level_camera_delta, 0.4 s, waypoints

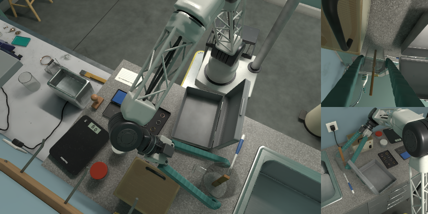R 180 856 103, 73 63 -27, 34 0 94, 119. Camera 933, -3 90 43, 100 3 0

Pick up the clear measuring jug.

R499484499500500500484
